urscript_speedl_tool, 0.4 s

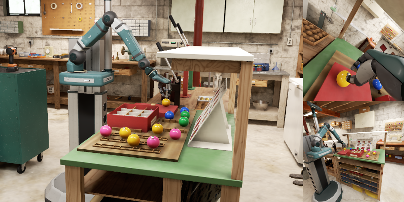R 102 350 1908, 17 98 5, 90 -13 -42, 11, tips 15 28 124, 16 64 125, 6 44 74. Base. Camera 1308, 1 20 98, 100 -3 0

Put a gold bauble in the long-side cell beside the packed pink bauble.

speedl(in_tool([0.000, -0.001, 0.011, 0.24, -0.26, -0.31]), a=5)
rq_move(222)
set_thumb([0.000, -0.004, 0.002])
set_index([0.000, 0.011, 0.000])
set_middle([0.000, 0.000, 0.000])
set_base([0.000, 0.000, 0.000])
